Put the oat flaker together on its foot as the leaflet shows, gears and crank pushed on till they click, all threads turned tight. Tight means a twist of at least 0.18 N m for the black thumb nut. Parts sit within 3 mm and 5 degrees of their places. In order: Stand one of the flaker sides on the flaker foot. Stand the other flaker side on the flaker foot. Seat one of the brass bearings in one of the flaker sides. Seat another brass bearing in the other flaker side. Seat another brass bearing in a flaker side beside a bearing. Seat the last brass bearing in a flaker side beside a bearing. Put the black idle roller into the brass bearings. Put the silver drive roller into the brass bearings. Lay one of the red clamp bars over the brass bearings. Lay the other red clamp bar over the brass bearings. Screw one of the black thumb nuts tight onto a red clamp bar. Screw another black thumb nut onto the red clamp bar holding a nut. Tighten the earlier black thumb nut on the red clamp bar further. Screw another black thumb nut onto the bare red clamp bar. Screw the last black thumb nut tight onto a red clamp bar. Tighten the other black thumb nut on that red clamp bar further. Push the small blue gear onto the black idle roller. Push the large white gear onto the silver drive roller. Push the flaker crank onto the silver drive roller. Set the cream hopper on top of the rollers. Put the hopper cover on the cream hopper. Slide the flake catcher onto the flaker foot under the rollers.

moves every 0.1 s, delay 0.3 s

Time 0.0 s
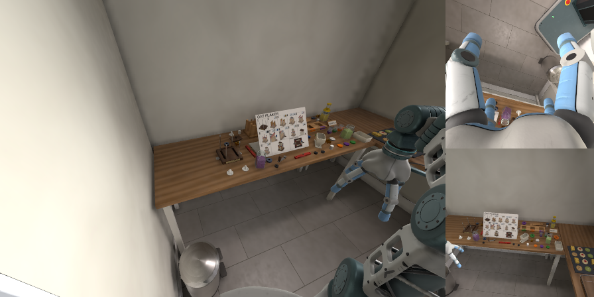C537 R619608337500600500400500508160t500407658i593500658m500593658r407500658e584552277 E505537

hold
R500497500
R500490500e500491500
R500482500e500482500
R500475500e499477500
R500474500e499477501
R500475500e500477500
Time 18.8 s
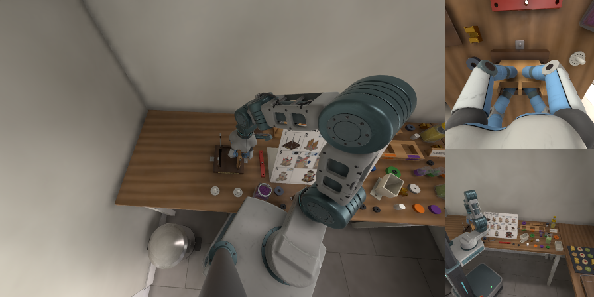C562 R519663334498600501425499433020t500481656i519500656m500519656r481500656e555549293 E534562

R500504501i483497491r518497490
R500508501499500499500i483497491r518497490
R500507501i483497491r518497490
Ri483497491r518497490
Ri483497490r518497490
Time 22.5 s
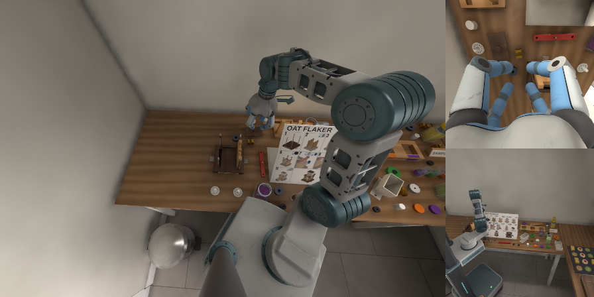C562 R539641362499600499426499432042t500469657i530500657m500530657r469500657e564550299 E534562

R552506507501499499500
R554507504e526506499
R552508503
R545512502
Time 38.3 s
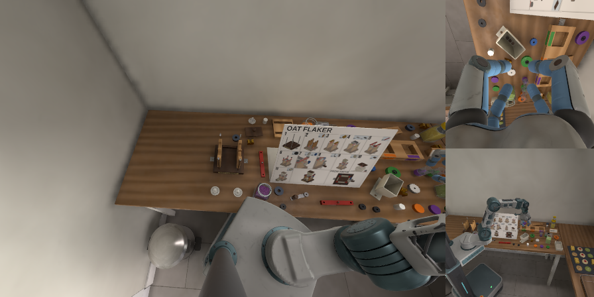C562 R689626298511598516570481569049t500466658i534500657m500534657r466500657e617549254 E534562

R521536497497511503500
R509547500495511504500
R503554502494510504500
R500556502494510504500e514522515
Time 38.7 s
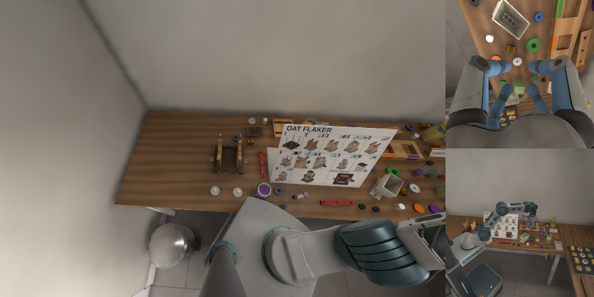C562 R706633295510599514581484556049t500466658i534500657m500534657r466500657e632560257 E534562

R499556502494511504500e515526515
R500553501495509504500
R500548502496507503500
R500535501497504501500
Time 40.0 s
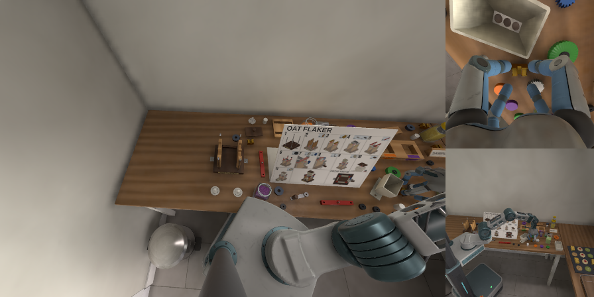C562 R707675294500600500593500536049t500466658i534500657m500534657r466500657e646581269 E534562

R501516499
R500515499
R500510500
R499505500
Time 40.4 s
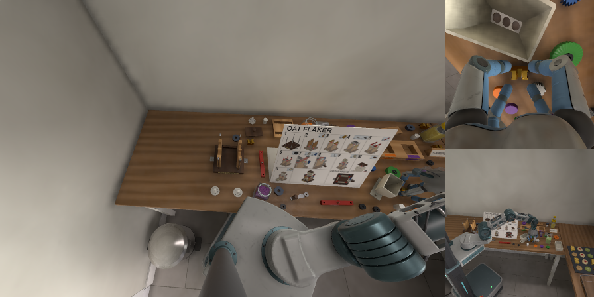C562 R707679294500600500593500536049t500466658i534500657m500534657r466500657e647583269 E534562

hold
R500500500
hold
Rt500507500i495500500m500494500r506500500
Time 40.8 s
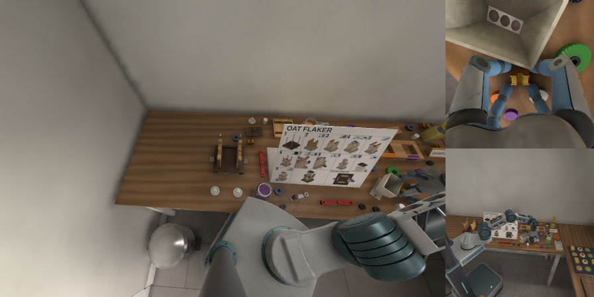C562 R707683294500600500593500536049t500466658i534500657m500534657r466500657e648585270 E534562

Rt500513500i489500500m500488500r512500500
Rt500513499i489500500m500488500r512500500
Rt500506499i490500500m500495500r505500500
Rt500504498i495500498m500495498r505500498
Rt500512494i484500492m500482491r518500491
Rt500520490i473500484m500471483r529500483
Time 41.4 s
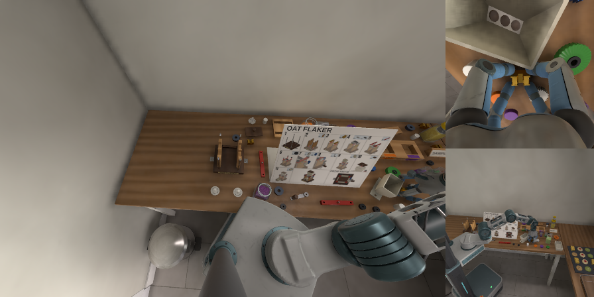C562 R707683294500600500593500536031t500476658i527500658m500526658r474500658e648585270 E534562

Rt500521489i470500482m500468481r532500481
hold
hold
R500495500
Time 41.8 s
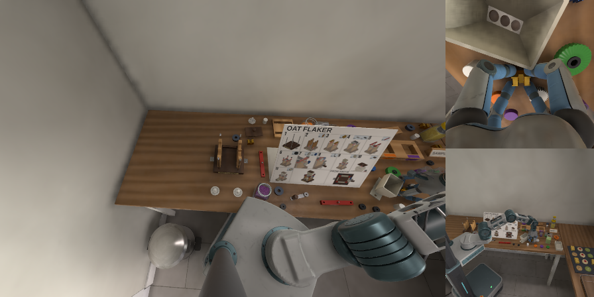C562 R707683294500600500593500536027t500478657i524500657m500524657r475500657e648585270 E534562

R500489500
R500478500500499499500
R500467501
R500456501500499499500
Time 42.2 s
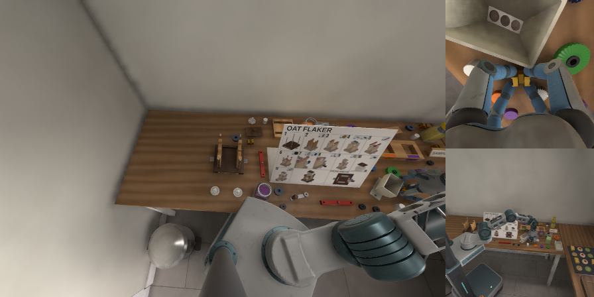C562 R707682294500600500593500536026t500479656i523500656m500524657r476500657e648585270 E534562

R499449500500498499500
R497447500499497499500
R493450501
R481462503500498499500
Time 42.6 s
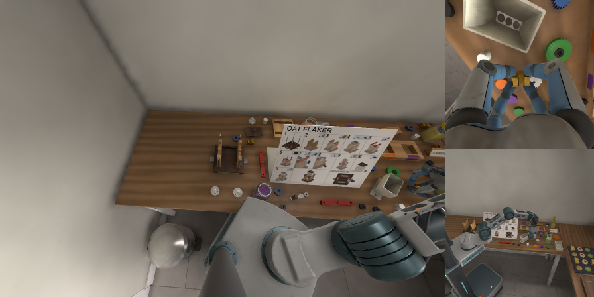C562 R707667294502600500593498537026t500479656i523500656m500524657r476500657e644578269 E534562

R467475504500498499500
R454487505499497499500e466468492
R447496507499497499500
R444500506500498499500
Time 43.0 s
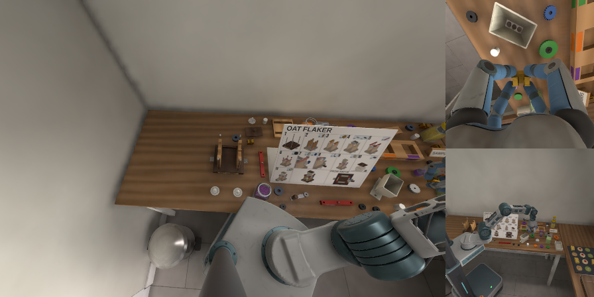C562 R702648295504600500591496540026t500479656i523500656m500524657r476500657e637567267 E534562

R443500507500498499500
R442500507499498500500
R442500507499498500500
R443500506499498500500
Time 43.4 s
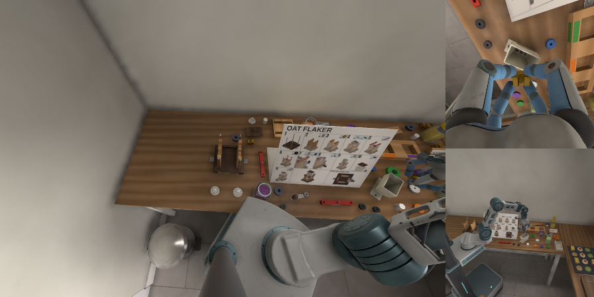C562 R679646298507600500590494544026t500479656i523500656m500524657r476500657e621553264 E534562

R443500507499497500500t500519490i471501483m499469482r532501481
R443500507499497500500i471501483m499469482r532501481
R443500507500498499500i471501483m499469482r532501481
R443500507500498499500i471501483m498469482r531501481
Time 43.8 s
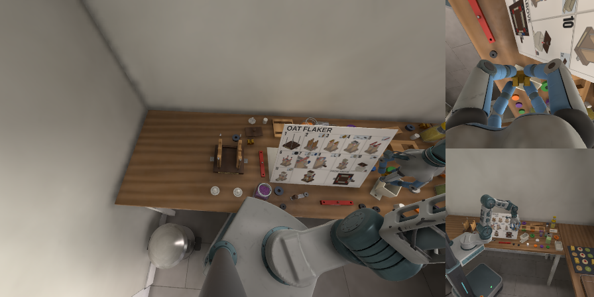C562 R655646300508600499588493546026t500479656i523500656m500524657r476500657e605546260 E534562

R443500507499498500500i471501483m498469482r531501481
R443500507499498500500i471501483m498469482r532501481e482501484
R443500507499498500500t500518490i471501482m498469481r531501481e492501482
R443499506499497500500i471501482m498469481r531501481e501501485
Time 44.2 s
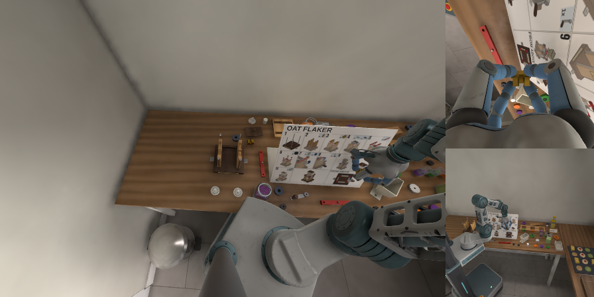C562 R631646303511599499586491550026t500479656i523500656m500524657r476500657e590543254 E534562

R443499507499497500500i471501483m498469482r531501481e506501491
R443500508500498499500i471501483m498469482r531501481e509500499
R443500507500498499500t500518491i471501483m498469482r531501481e509499508
R443499507499498500500i471501483m498469482r532501481e505498516
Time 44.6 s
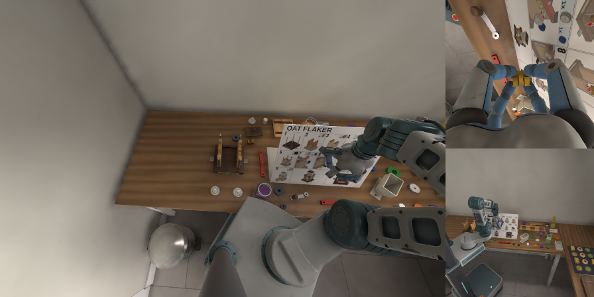C562 R607646306513599499584490553026t500479656i523500656m500524657r476500657e586544247 E534562

R442500507499498500500i471501483m498469482r532501481e499498523
R442500508500498500500i471501483m498469482r532501481
R442500508499497500500i471501483m498469482r532501481
R442500509499497500500i471501483m498469482r532501481
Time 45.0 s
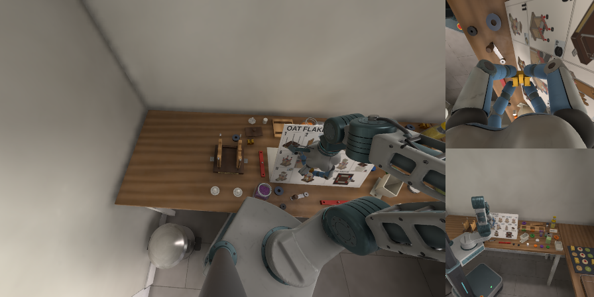C562 R583646309515599499582488555026t500479656i523500656m500524657r476500657e589544250 E534562

R443500511499498499500i471501483m498469482r532501481
R447499517500498499500i471501483m498469482r532501481
R450500525500497499500i471501483m498469481r532501481
R453500530i471501483m498469481r532501481
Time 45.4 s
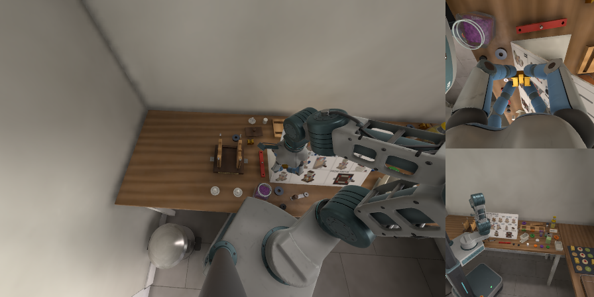C562 R558646312517599498580487558026t500479656i523500656m500524657r476500657e584543262 E534562

R454500533499498499500i471501482m497469481r532501480
R455500534500497499500i471501482m497469481r532501480
R456501534500497499500i471501483m497469482r532501481e462515531
R463504528i471501483m497469482r532501481e468516526
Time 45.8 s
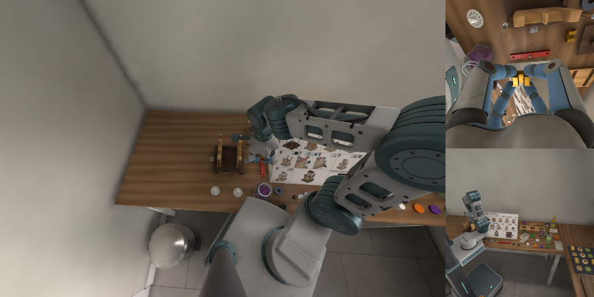C562 R537646323519598498578486561026t500479656i523500656m500524657r476500657e569544277 E534562

R472508521500499500500i471501482m497469481r532501480e473512521
R483510513501499500500i471501482m497469481r532501480
R492509506i471501482m497469481r532501480
Ri471502483m497469482r532501481
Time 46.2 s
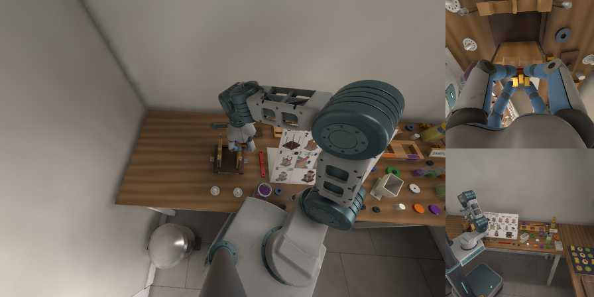C562 R520648336521598497576486563026t500479656i523500656m500524657r476500657e552550291 E534562

R501501500i471502483m497469482r532501481
Rt499517491i471502482m497469481r532502480
Ri471502482m497469481r532502480
Rt499517492i471502483m497469481r532502481
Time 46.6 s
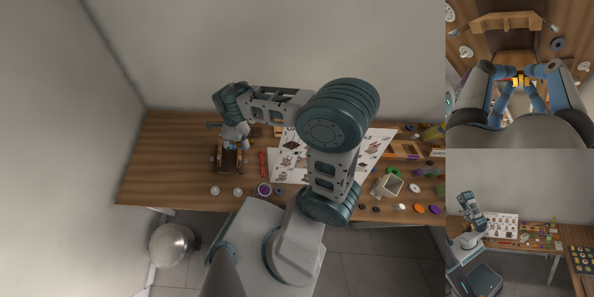C562 R517651338521598498576485564026t500479656i523500656m500524657r476500657e547552295 E534562

R500499499500500499500t499517492i471502483m497469481r532502481
Rt499517492i471502483m497469481r532502480
R500500499500500499500t499517491i472502483m497469481r532502480
Rt499517491i472502483m497469481r532502480
Rt499517491i472502483m497469481r532502480
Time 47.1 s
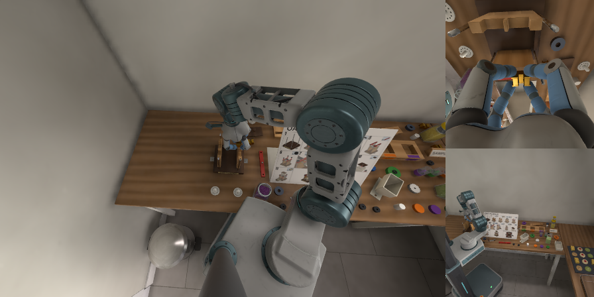C562 R517651338521598498576485564026t500479657i523500656m500523657r476500657e547552294 E534562

Rt499517492i472502483m497469481r532502480
Rt499517492i472502483m497469481r532502480
R501501500t499517492i472502483m497469481r532502480
R502502500i472502483m497469481r532502480
R503502499500501500500i472502483m497469481r532502480
R504503499i472502483m497469481r532502480
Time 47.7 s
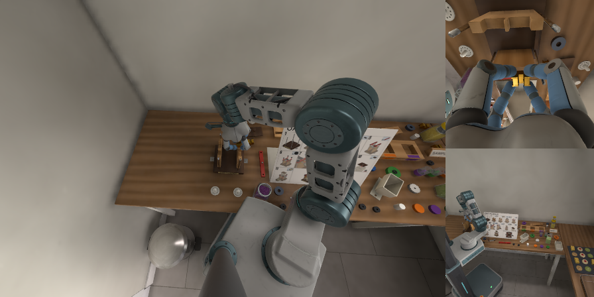C562 R517651338522598498575484564026t500479657i523500656m500523657r476500657e546552294 E534562

R504503500t499517492i472502483m497469481r532502480
R504503500500500501500t499517492i472502483m497469481r532502480
R503503500500500506500t499517492i472502483m497469481r532502480
R503503500501500511500t499517492i472502483m497469481r532502480
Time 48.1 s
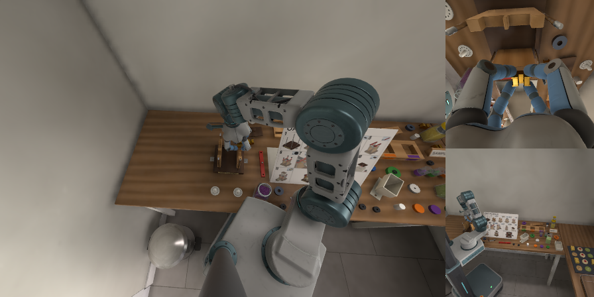C562 R518652338522598498576484563026t500479657i523500656m500523657r476500657e547552295 E534562

R504502500501500513500t499517492i472502483m497469481r532502480
R502502500501500513500t499517492i472502483m497469481r532502480
R501502500500500508500t499517492i472502483m496469481r532502480
Rt499517492i472502483m496469481r532502480
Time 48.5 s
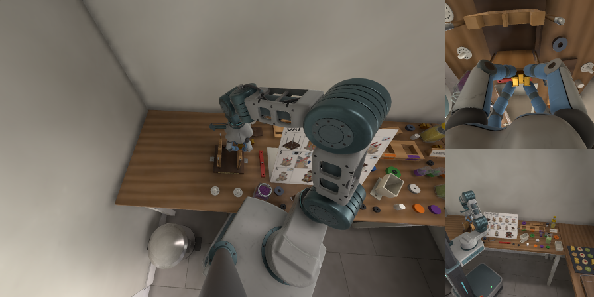C562 R519653338514599499577490563026t500479657i523500656m500523657r476500657e551551293 E534562

Rt499517492i472502483m496469481r532502480
Rt499517492i472502483m496469481r532502480
Rt499513494i478501488m497476487r525501486
Rt500504498i492500496m499491496r509500496
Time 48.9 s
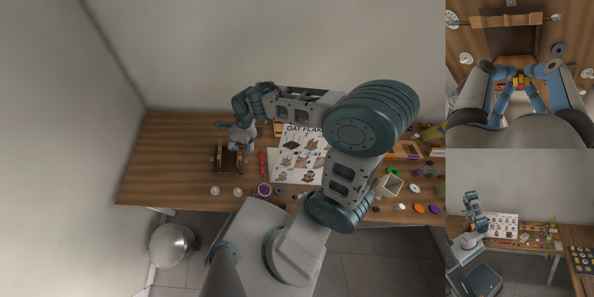C562 R519654338502600499578499563026t500479657i523500656m500523657r476500657e557550292 E534562

R500500500t500499500i501500500m500501500r499500500
Rt500497500i503500500m500503500r497500500
R500499500t500495500i505500500m500504500r495500500
R500496500
R500491500500500501500r499500500
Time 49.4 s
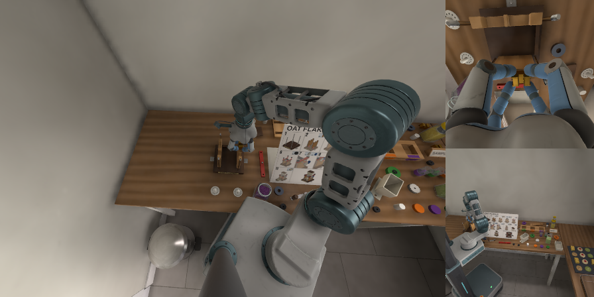C562 R519653338502600499578499563029t500477657i525500657m500525657r475500657e557550292 E534562

R501488501501500502500t500498500
R502487502501500502500t500498500m500501500r500500501
R502491501t500498500r499500500
Rm500501500r499500500
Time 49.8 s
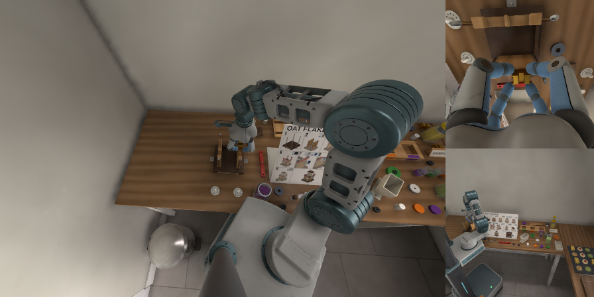C562 R519652338502600499578499563037t500473657i529500657m500529657r470500657e558550291 E534562

Rt500499501i501500501r499500500
hold
R500500500500498500500t500505500i496500500m500495500r505500500
R500500500500486500500t500512500i488500500m500489500r512500500
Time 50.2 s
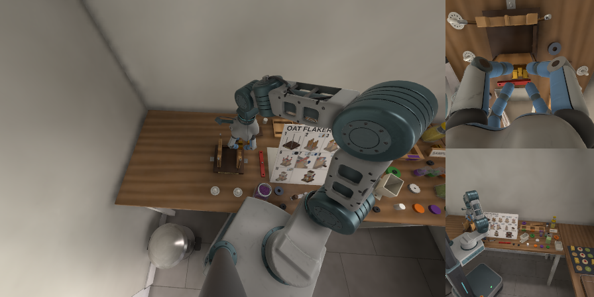C562 R520648338500600500578500563040t500470657i530500657m500530657r470500657e560549289 E534562

R500500500500472500500t500512500i488500500m500489500
R500500500500466500500t500512500i488500500m500489500r512500500
R500500500500467500500t500506500m500490500r505500500
R500500500500479500500t500505500i495500500m500496500r505500500
Rt500501500m500498500r502500500
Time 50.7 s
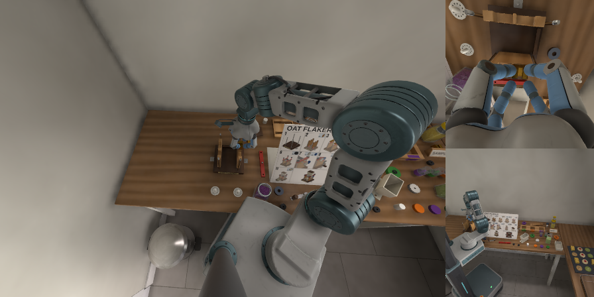C562 R520648338500600500563500578023t500480658i522500657m500522657r479500657e560549289 E534562

Rt500506497i492500496m500493496r509500496
R500502500t500512494i483500491m500484491r518500491
R500506500t500515491i479500487m500479487r521500487
R500510500t500498501i501500501m500501502r499500501
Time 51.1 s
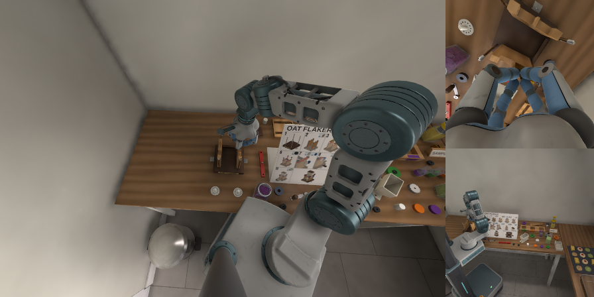C562 R520648338500600500536500593008t500487658i515500657m500514657r485500658e560549289 E534562

R500512499t500499501i499500500m500500501r501500500
R501514498t500504498i492500496m500493496r508500496
R500515499t500509495i483500490m500484490r517500490
R501513499t500510495i483500490m500483490r518500490
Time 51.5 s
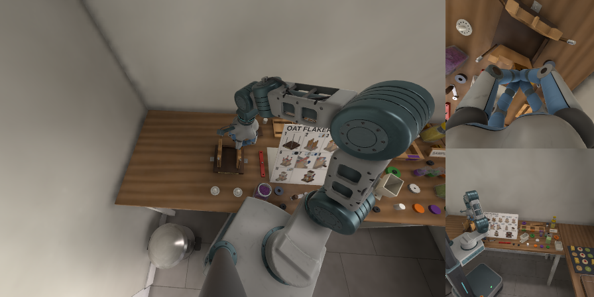C562 R520650339500600500536500593000t500491655i511500656m500510655r489500656e560549290 E534562

R501513500m500485491r517500490
R501514500t500510494i483500490m500484490r518500489
hold
R501514500m500484490r519500489
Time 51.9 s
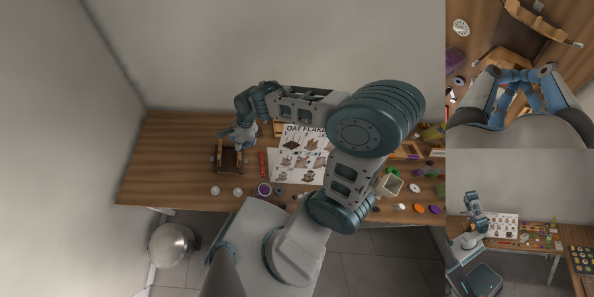C562 R519653339500600500536500593000t500491655i510500655m500510655r489500656e558550292 E534562

Rt500512493i480500487m500481488r522500486
Rt500514492i478500486m500479486r524500484
Ri477500485m500478485r525500483
Rt500515492i476500485m500477485r526500483
Rm500478485
R501509500t500506496i486500491m500487491r516500489
R501503500t500491501i505500499m500506499r497500498
R501491500499499500500t500480503i518500502m500519503r483500501
R501476499500497500500t500480503i519500503m500520503r481500502
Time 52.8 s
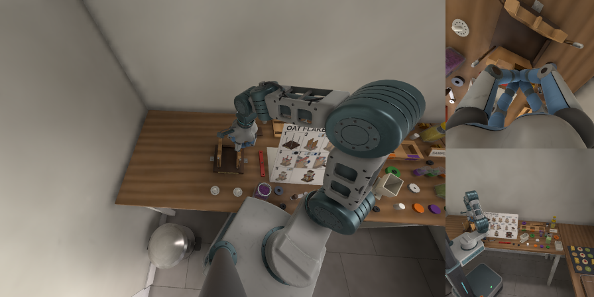C562 R519653339499600501536499593000t500492655i510500655m500509655r489500656e558550292 E534562

R500460499500492500500
R500453499500487500500
R503451501500484500500
R509453502500482499500
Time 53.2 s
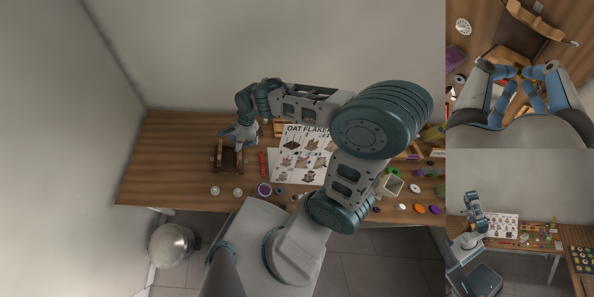C562 R520649338500600500534500594029t500475657i523500656m500523656r477500656e560549289 E534562

R521465505499481499500
R533479508499481500500
R545491511500481500500
R549499512500481499500
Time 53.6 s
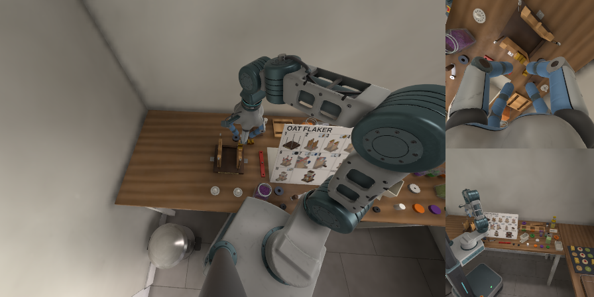C562 R521629339500600501512499599041t500470657i530500657m500530657r470500657e565546284 E534562

R540511514500481499500
R526523516500481500500
R509537516500481500500
R497546516500481499500
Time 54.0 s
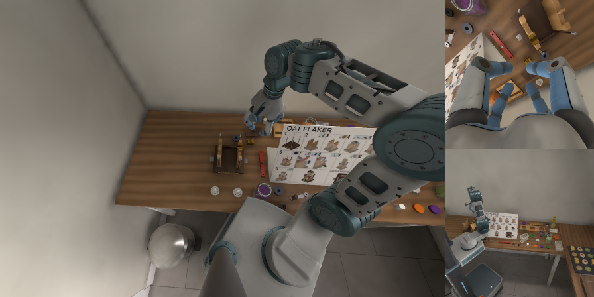C562 R538623343500600500484500599041t500470657i530500657m500530657r470500657e572545281 E534562

R490551517501481499500
R487552517501481500500e485518531
R487552517501481500500e485522531
R488552516501482500500
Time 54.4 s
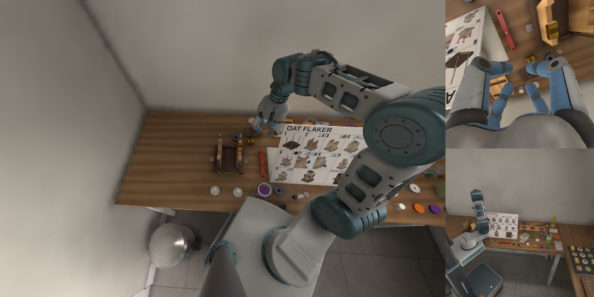C562 R544637350500600499457501590041t500470657i530500657m500530657r470500657e571548288 E534562

R490550514501485500500
R492545511501488500500
R495533506501493500500
R497521503501497500500
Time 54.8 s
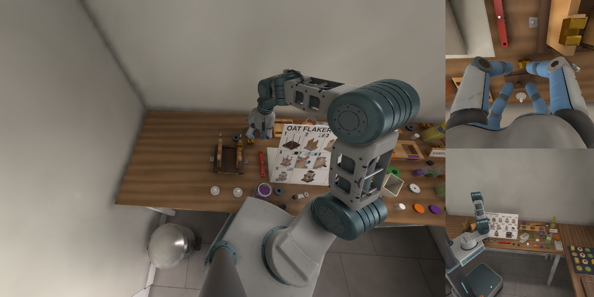C562 R539659357500600499434501575041t500470657i530500657m500530657r470500657e565556301 E534562

R498510501
R499503500
hold
hold
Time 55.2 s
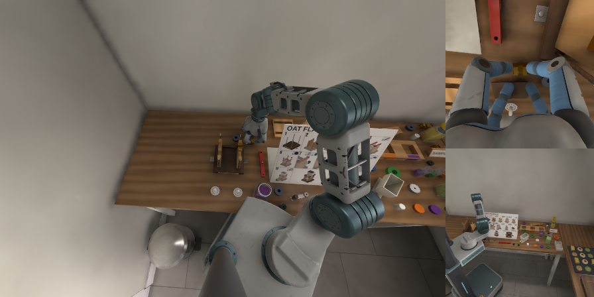C562 R537674360500600500425501566041t500470657i530500657m500530657r470500657e560563309 E534562

R500504500
R500509500
R500514501
R500516501
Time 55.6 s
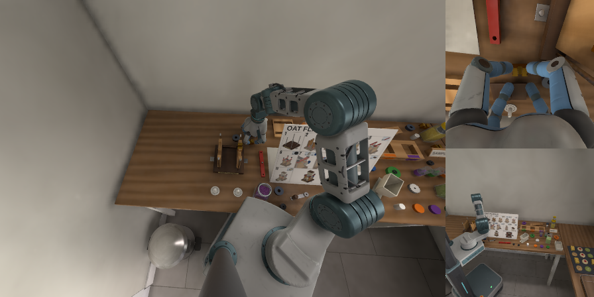C562 R537675360500600500425500566041t500470657i530500657m500530657r470500657e560564310 E534562

R500514500
R500510500
hold
R500501500
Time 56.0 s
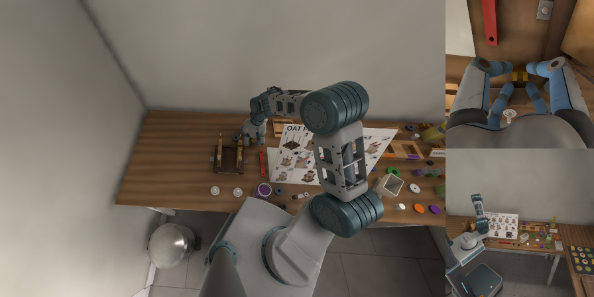C562 R537680360500600500425500567041t500470657i530500657m500530657r470500657e559566312 E534562

hold
hold
Rt500510500i495500500m500490500r510500500
R500500500
Rt500505500i495500500m500495500r505500500
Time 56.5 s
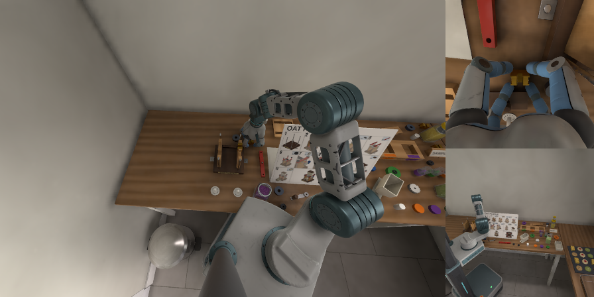C562 R537683360500600500425500567041t500470657i530500657m500530657r470500657e558568313 E534562

Rt500504498i494500498m500495498r506500498
Rt500512494i481500491m500483491r518500491
Rt500520489i470500484m500472484r529500483
Rt500522488i468500481m500469481r533500480
Ri469500482m500470482
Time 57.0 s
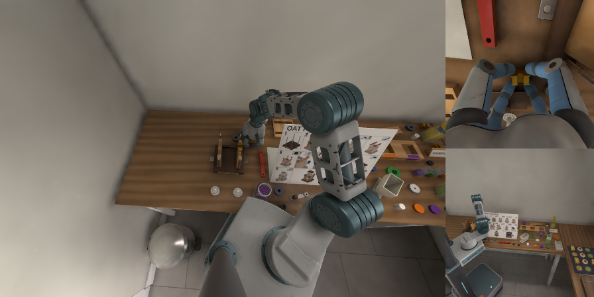C562 R537683360500600500425500567030t500475658i527500658m500525658r475500658e558567313 E534562

hold
hold
R500496500t500520490
R500490500500499501500
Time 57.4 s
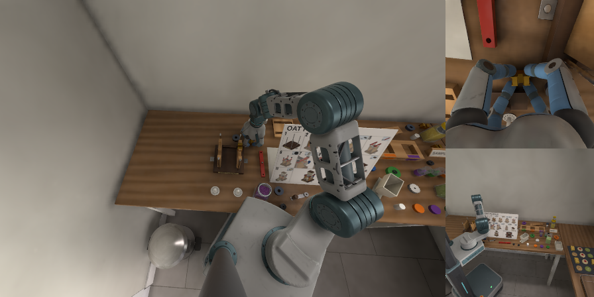C562 R537683360500600500425500567026t500478656i524500657m500523657r476500657e558568313 E534562

R500481500500496501500
R501472500500493501500
R500464500501489501500
R500459499501485502500
R500456499500482503500
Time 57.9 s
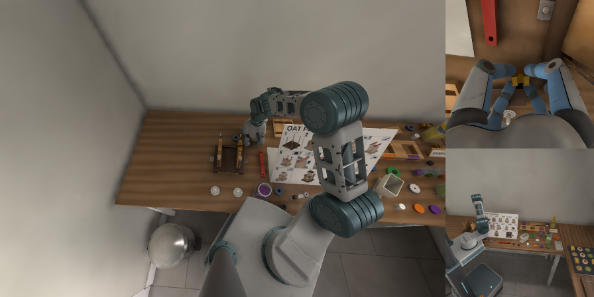C562 R537679360499600500424499565026t500478657i525500657m500523657r476500657e559565311 E534562

R501456500500481503500
R501456501501481502500
R500456500501481502500
R497459498500481503500
